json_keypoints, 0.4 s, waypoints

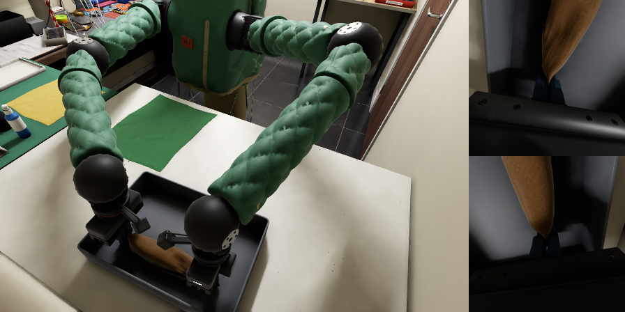R 943 291 824, 8 0 -100, 99 8 8, 4. L 932 510 824, 8 0 -100, -99 -9 -8, 4. Base. Camera 1094 620 1404, -64 -28 -72, -44 90 4
{"right": {"points": [933.7, 290.5, 943.3, 930.8, 289.9, 822.7, 955.1, 291.9, 824.6]}, "left": {"points": [922.0, 509.9, 943.2, 920.2, 509.4, 822.6, 943.8, 511.5, 824.6]}, "base": [0.0, 0.0, 0.000]}

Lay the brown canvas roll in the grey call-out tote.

{"right": {"points": [944.1, 292.2, 940.1, 944.1, 291.6, 819.7, 964.0, 293.2, 821.4]}, "left": {"points": [932.2, 510.7, 939.8, 929.7, 510.4, 819.1, 955.4, 512.7, 821.4]}, "base": [0.1, 0.0, 0.000]}
